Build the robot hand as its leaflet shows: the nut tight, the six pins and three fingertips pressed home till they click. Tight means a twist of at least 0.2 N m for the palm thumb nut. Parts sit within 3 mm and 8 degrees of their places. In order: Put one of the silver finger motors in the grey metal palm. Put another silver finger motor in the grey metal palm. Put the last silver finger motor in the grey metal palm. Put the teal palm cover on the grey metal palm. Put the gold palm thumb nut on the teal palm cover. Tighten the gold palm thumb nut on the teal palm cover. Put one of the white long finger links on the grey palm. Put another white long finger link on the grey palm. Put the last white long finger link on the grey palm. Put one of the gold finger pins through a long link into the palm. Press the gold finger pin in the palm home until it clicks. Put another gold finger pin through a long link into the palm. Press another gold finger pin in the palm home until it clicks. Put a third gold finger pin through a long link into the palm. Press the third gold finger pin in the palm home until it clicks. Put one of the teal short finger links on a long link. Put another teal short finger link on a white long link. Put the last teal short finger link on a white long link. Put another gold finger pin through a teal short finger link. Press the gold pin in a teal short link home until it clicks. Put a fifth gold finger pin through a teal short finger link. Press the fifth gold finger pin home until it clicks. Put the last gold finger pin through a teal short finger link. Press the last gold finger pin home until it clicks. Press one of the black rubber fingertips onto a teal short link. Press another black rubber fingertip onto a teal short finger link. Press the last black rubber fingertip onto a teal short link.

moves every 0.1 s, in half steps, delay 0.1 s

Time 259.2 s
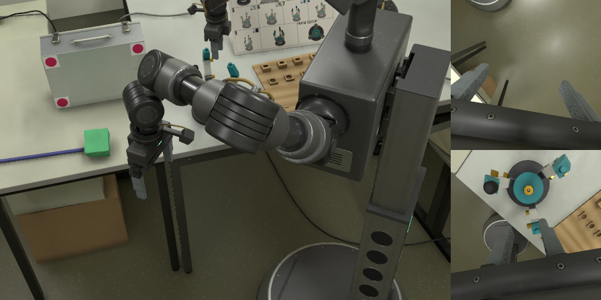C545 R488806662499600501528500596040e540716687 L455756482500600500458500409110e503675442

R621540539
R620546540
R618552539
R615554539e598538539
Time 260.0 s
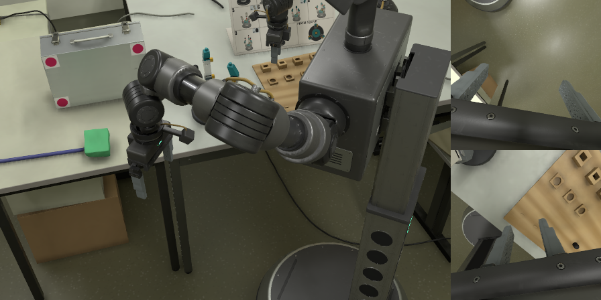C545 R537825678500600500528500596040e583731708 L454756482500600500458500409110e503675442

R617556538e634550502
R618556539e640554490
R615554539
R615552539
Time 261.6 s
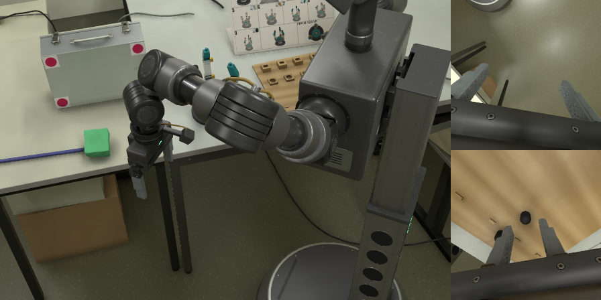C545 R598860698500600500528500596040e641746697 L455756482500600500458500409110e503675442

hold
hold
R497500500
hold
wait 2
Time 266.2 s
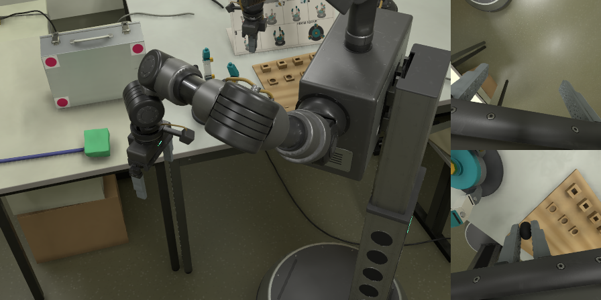C545 R512820687500600500528500596017e565729703 L455756482500600500458500409110e503675442

R384448485e404464444
R391456486
R398464488
R421482490
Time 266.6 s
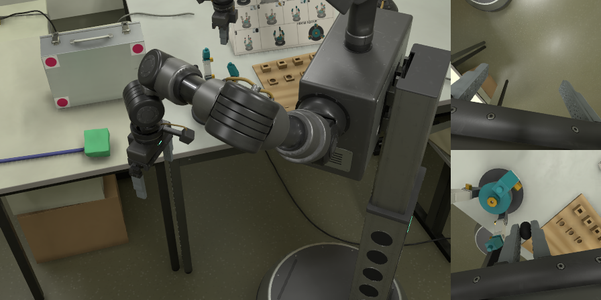C545 R488810685500600500528500596017e545721692 L455756482500600500458500409110e503674442

R443498493
R470512496
R487516499
hold
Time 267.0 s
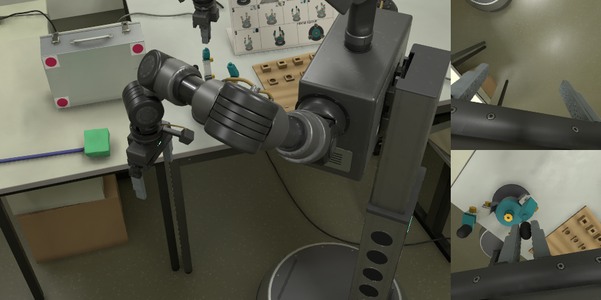C545 R475808683500600500528500596017e534722683 L454756482500600500458500409110e503675442

hold
R500500500
hold
hold
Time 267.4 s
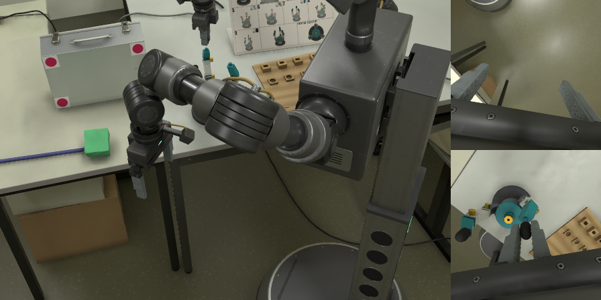C545 R475810683500600500528500596017e533723683 L455756482500600500458500409110e503675442

R500504500
R500510500
R501518499
R501522499
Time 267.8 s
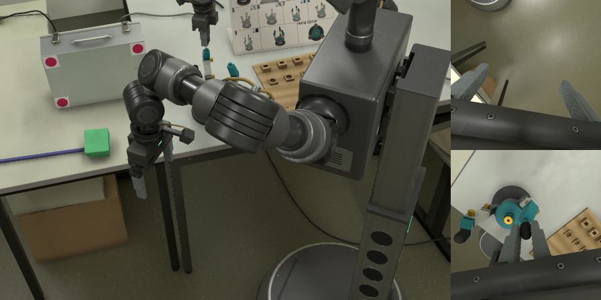C545 R475811683500600500528500596017e533723683 L455756482500600500458500409110e503675442

R500520500
R500516500
R500514500
R500516500
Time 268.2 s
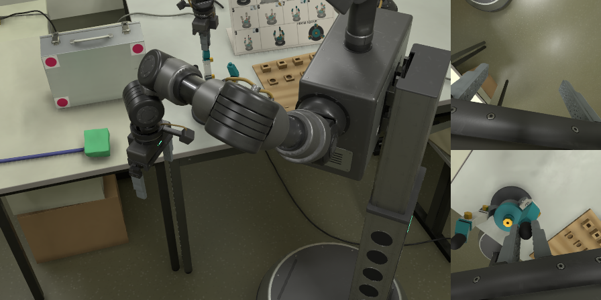C545 R475815683500600500528500596018e533726684 L455756482500600500458500409110e503675442

R500518500
R500520500
R501520501
R500520503
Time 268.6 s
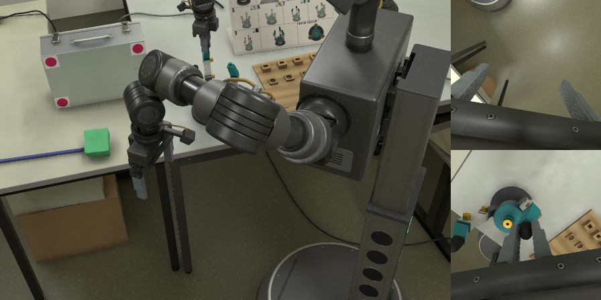C545 R475817683500600501528500596019e532727684 L455756482500600500458500409110e503675442

R500518503
hold
hold
R500506500
R501502501499500499517
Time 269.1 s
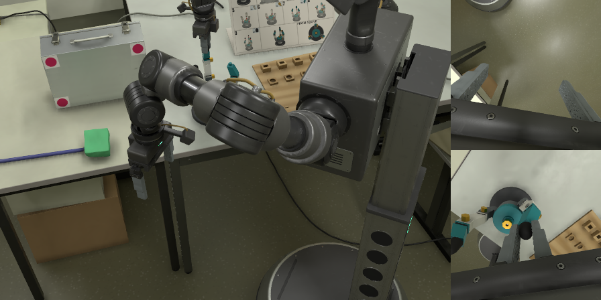C545 R475817683500600501528499596019e532728684 L455756482500600500458500409110e503675442

R501500501
R500500500
hold
hold
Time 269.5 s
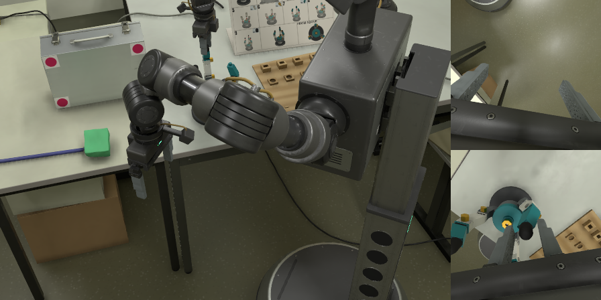C545 R475818683500600500528500596036e532728684 L455756482500600500458500409110e503675442

hold
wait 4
R503500500
hold
hold
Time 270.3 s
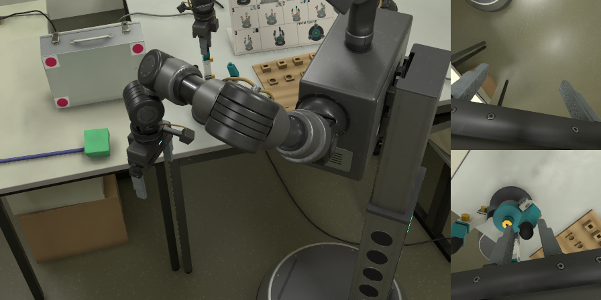C545 R475818683500600500528500596036e532728684 L455756482500600500458500409110e503675442

hold
R500488500
R500474500
R503456500
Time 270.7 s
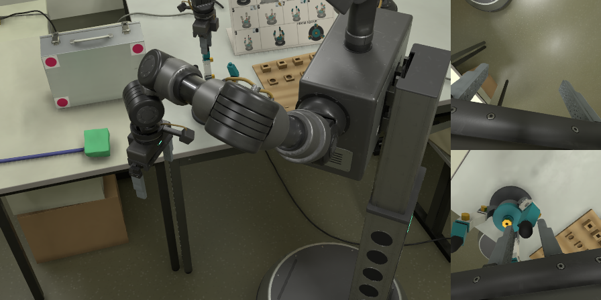C545 R475817683500600500528500596036e533727684 L455756482500600500458500409110e503675442

R511448500
R528450499500498500500
R552466500500496500504e547466529
R579496501500496500500e566480544
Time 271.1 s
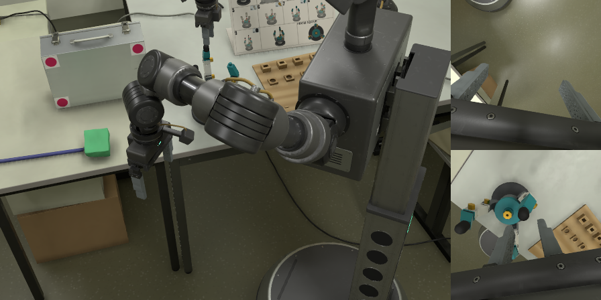C545 R477807683500600500528500596036e536721685 L454756482500600500458500409110e503675442

R602522504500494500500e584496556
R617542502499494499500
R624550501499492499500
R623552499499492499500
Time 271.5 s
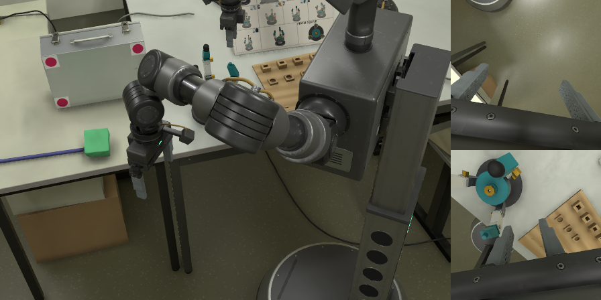C545 R500811683500600500523500597040e552720696 L455756482500600500458500409110e503675442

R624552501499492499500
R626552499499492499500
R626552499500492500500e601536531
R623552499500492500500e598534522
